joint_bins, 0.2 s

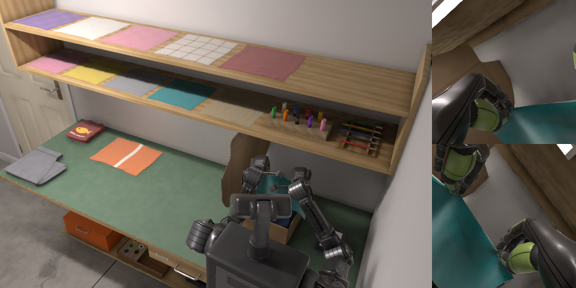R joints 61 0 -45 106 5 -94 27, 549 50 327, 52 -1 -85, 79 38 48, 0, tips 17 47 121, 22 58 125, 4 57 124, -13 54 121, -28 56 109. L joints 44 4 -10 124 -13 -103 26, 545 201 331, 53 -1 -85, -80 -36 -49, 0, tips 15 -43 122, 22 -56 126, 3 -54 125, -12 -50 122, -27 -52 110. Torso joints 442. Base. Camera -668 -260 1384, 70 42 -58, 52 -86 0

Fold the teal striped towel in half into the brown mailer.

138 129 117 114 133 138 140 0 128 128 128 128 128 128 128 128 128 128 128 128 128 128 128 130 143 126 121 138 134 139 0 128 128 128 128 128 128 128 128 128 128 128 128 128 128 128 128 128 128 128
